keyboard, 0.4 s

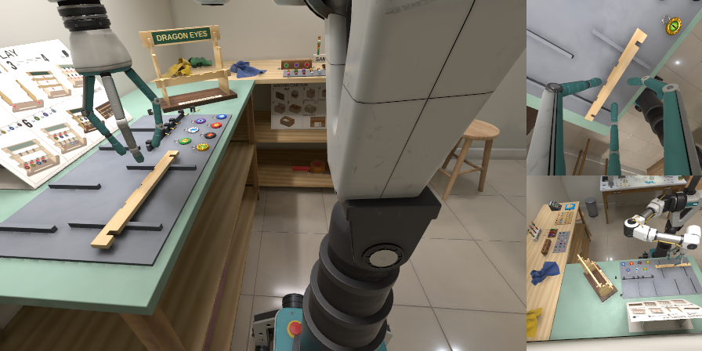R -257 220 419, 2 100 -2, 100 -2 -9, 58, tips 0 -35 200, 31 18 200, -30 18 199. Base. Camera 1143, -3 58 82, 100 5 0

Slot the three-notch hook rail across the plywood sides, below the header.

> d1 s1 x1
